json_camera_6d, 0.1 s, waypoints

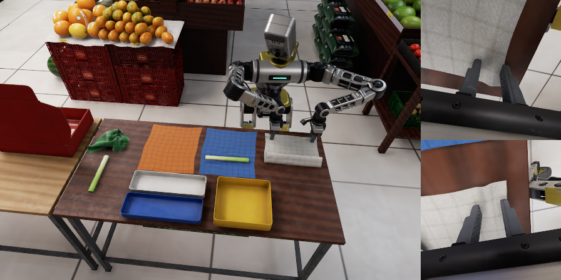R 351 -26 1613, 0 69 72, 10 -72 69, 30. L 575 -11 1599, 0 69 72, 10 -72 69, 30. Base. Camera 1159, 0 -69 -72
{"right": {"position": [0.351, -0.026, 1.613], "rotation": [-0.994, -0.073, 0.075, 0.105, -0.720, 0.686], "gripper": 0.030}, "left": {"position": [0.575, -0.011, 1.599], "rotation": [-0.995, -0.072, 0.067, 0.098, -0.719, 0.688], "gripper": 0.030}, "base": [0.000, 0.000, 0.000]}

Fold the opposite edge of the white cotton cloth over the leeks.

{"right": {"position": [0.351, -0.022, 1.612], "rotation": [-0.994, -0.077, 0.072, 0.106, -0.715, 0.691], "gripper": 0.024}, "left": {"position": [0.575, -0.007, 1.598], "rotation": [-0.995, -0.072, 0.067, 0.098, -0.719, 0.688], "gripper": 0.026}, "base": [0.000, 0.000, 0.000]}
